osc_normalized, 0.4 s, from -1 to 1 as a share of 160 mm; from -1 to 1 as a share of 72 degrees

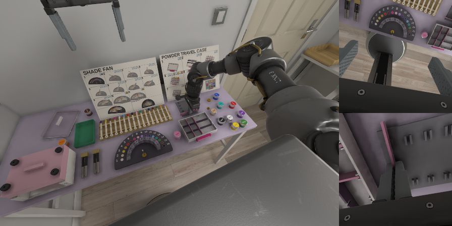R 551 -365 23, 0 0 -100, 100 -8 0, 2. L 514 -8 530, 0 0 -100, 0 -100 0, 110. Base. Camera 119 -31 675, 57 -25 -78, -41 -91 0

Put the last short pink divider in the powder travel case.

[-0.011, -0.002, 0.140, 0.000, 0.002, -0.021, 1.00, 0.000, 0.000, 0.000, 0.000, 0.000, 0.000, -1.00, 0.000, 0.000, 0.000]
